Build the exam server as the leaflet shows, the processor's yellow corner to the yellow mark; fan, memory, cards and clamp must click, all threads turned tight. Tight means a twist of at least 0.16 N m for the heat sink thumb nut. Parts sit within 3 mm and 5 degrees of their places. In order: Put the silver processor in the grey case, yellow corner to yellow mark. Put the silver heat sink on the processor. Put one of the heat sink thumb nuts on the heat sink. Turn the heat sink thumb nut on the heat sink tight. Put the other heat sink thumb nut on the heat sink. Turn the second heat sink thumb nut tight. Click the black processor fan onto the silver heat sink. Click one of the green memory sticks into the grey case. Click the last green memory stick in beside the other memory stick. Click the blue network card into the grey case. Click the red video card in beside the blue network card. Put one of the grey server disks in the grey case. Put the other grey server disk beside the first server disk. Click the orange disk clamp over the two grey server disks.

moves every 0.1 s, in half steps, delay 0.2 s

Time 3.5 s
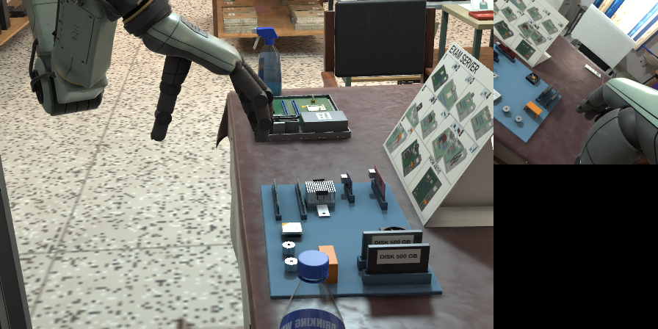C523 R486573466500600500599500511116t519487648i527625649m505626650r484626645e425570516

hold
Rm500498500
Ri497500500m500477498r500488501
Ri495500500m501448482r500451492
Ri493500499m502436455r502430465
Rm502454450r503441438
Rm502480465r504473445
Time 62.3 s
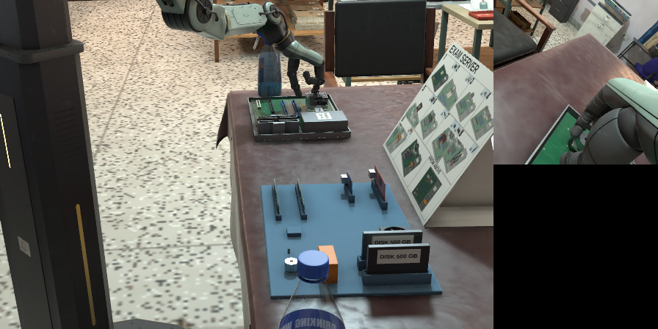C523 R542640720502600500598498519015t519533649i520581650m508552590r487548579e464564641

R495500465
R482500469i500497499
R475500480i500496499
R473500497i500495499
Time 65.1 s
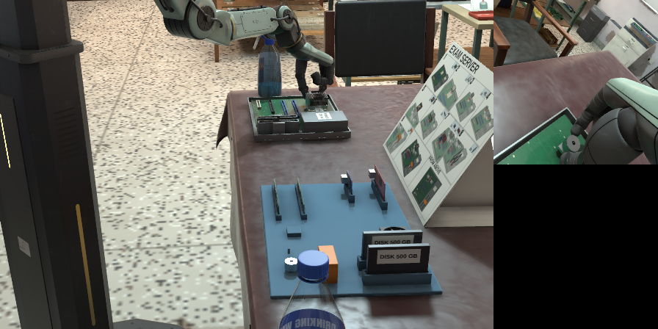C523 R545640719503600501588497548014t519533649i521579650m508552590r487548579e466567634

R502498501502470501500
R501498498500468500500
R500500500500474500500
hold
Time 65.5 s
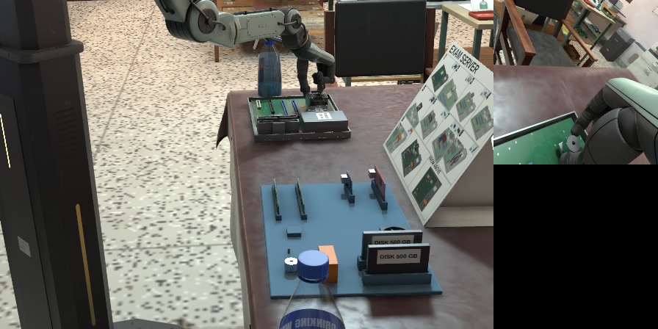C523 R545640718502600501572497569014t519533649i521580650m508552590r487548579e467568632

R500500500502498501500
R500498500
Rt500504500i500497500
R500500500t500506500i500496500
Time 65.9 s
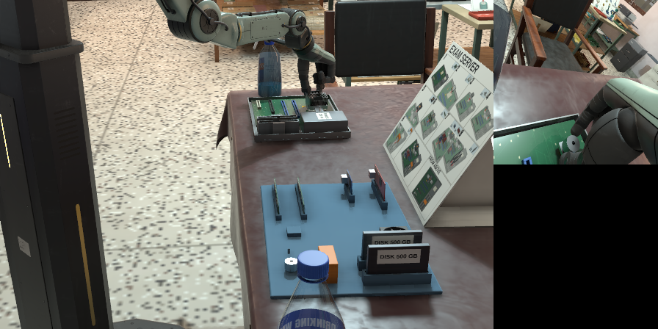C523 R545640719502600502570497571014t519533649i521579650m508552590r487548579e468568631

Ri500496500
Rt500500499i500495500
Rt500500499i500495500
Rt500502500i500499500
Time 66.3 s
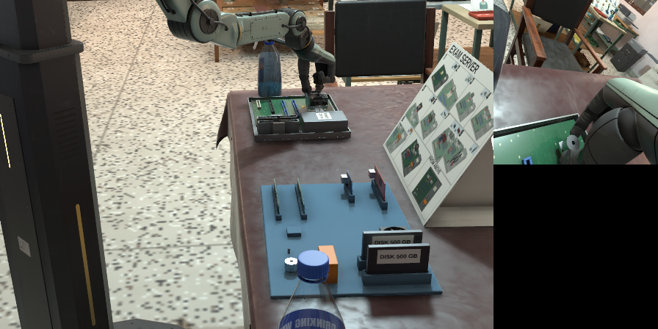C523 R545640718502600502570497571010t519535649i521575650m508552590r487548579e468568631

Rt502517496i502488496m500500498r500500499
Rt504532489i505474489m500500496r500500497
Rt505542481i507463481r500500496
Rm500500496
Rt506540482i506463481m500500496r500500497
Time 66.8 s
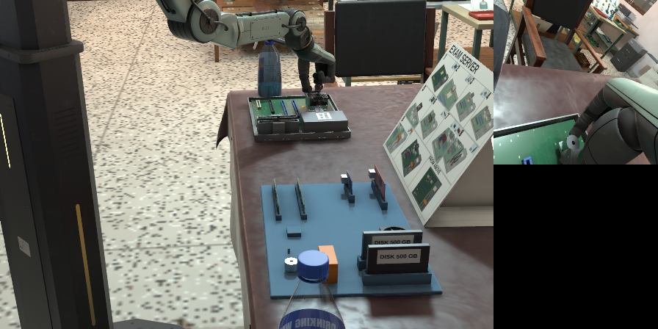C523 R545640718502600502570497571006t519538648i522573650m508552587r487548577e468568631

Rt508540482m500500496r500500497
Rm500500496r500500497
Rt510540482m500500496r500501497
Ri507464482m500500496r500501497
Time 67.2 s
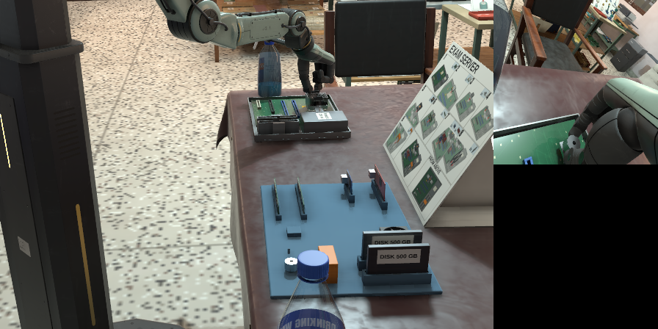C523 R545640719502600502570497571005t516538648i522572650m508552582r487548573e468568631

hold
Ri507464482m500501497r500501497
hold
hold
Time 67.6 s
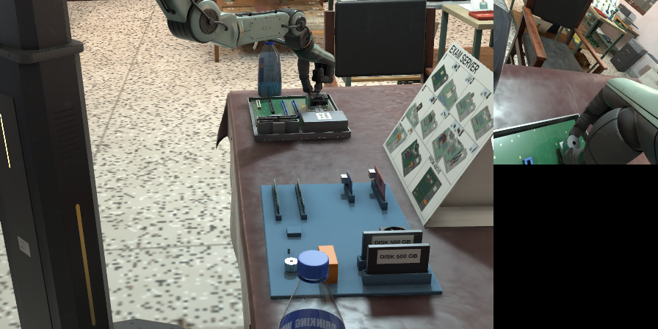C523 R545640719502600502570497571005t517538648i521572649m508553578r487549570e468568631

R500500500500520500500r500502499
R500500500500540500500
R500500500500546500500
R500498500498548499500
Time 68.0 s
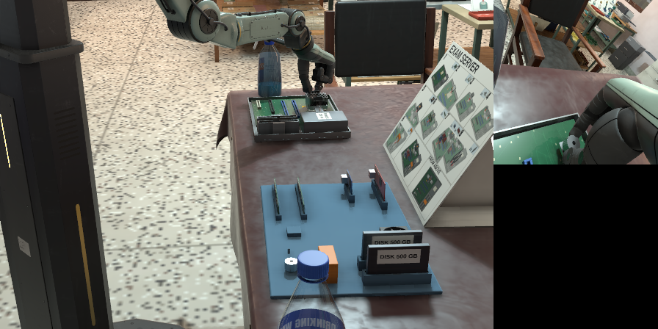C523 R545640719502600502580498560006t517538648i521572649m508554576r487552568e467568632

R501498498498536499500t511541481
hold
hold
hold
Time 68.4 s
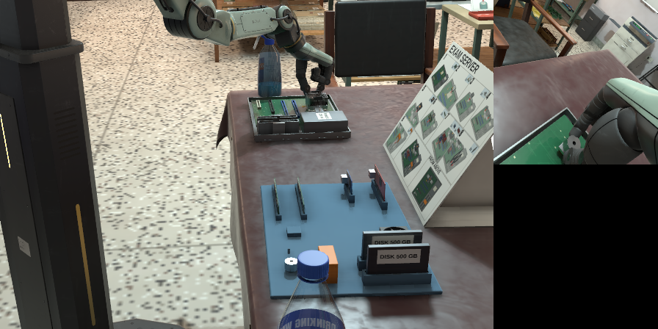C523 R545640718502600501592498538006t517538648i521572649m508554576r487552567e465567636

R502498501500504500500
R502500501500524500500
R500500500500544500500
R500500500500552500500
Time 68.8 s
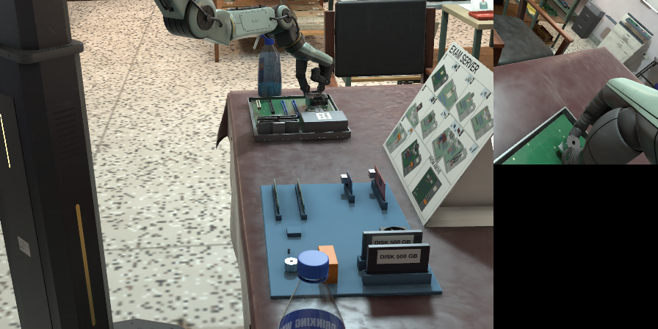C523 R545640718502600501594498535006t518538648i521572649m508554576r487552567e465566637

R502500501498538499500
R502500501498516499500
hold
hold
